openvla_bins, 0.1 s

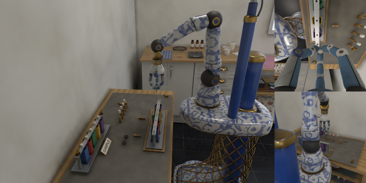R 119 -30 1320, 2 89 45, -78 -27 57, 9, tips 0 -12 146, 12 6 146, -11 6 146. Base. Camera 1681, -4 -89 -45

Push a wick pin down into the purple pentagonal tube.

130 131 127 128 129 131 0 128 128 128 128 128 128 128 128 128 128 128 128
